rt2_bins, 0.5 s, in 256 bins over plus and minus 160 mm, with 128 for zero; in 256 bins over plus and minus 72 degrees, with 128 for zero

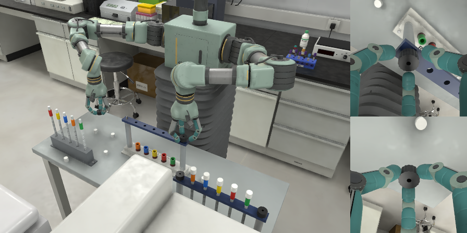R 394 -307 86, 0 0 -100, 5 -100 0, 22, tips 0 -19 146, 17 10 146, -15 9 147. L 468 175 189, 0 0 -100, 94 -35 0, 38, tips 0 27 147, 23 -14 147, -23 -13 147. Base. Camera 1181 557 831, -71 -42 -57, -51 86 1

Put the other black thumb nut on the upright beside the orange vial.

0 145 182 172 128 128 163 244 128 128 128 128 128 128 128 128 128 128 128 128 128 128 128 187 128 128 128 128 128 128 128 128 128 128 128 128
